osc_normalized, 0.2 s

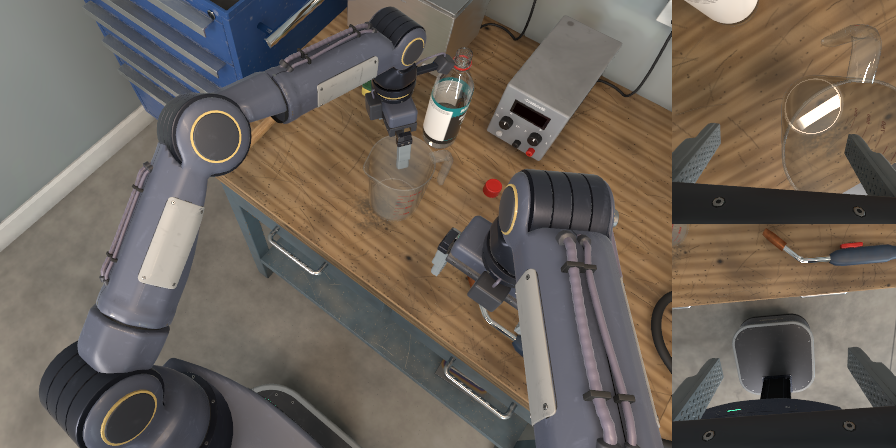R 436 -93 1102, 0 0 -100, 0 -100 0, 110. L 663 182 940, 1 -10 -99, -61 -79 8, 110. Camera 186 -63 1683, 33 26 -90, 62 -78 0

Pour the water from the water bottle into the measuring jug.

[0.000, 0.000, 0.000, 0.000, 0.000, 0.000, -1.00, 0.007, 0.016, 0.226, -0.036, -0.059, 0.000, -1.00]
